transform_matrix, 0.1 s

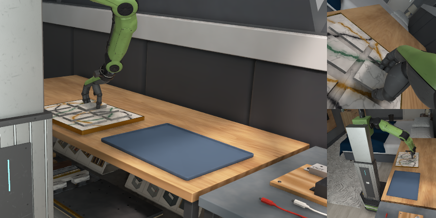R 250 -541 35, 6 -5 -100, 99 10 5, 49, tips 15 16 124, 23 80 125, 5 80 126, -10 43 56. Base. Camera -1257 466 518, 71 -66 -26, -67 -74 5
matrix: -0.095 0.994 0.055 0.250 0.994 0.098 -0.051 -0.541 -0.056 0.050 -0.997 0.035; gripper: 0.049; thumb: 0.015 0.016 0.124; index: 0.023 0.080 0.125; middle: 0.005 0.080 0.126; ring: -0.010 0.043 0.056
base: 0.000 0.000 0.000

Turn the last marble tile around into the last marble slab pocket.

matrix: -0.094 0.994 0.062 0.247 0.994 0.098 -0.056 -0.540 -0.062 0.057 -0.996 0.035; gripper: 0.034; thumb: 0.019 0.059 0.109; index: 0.022 0.056 0.120; middle: 0.006 0.055 0.118
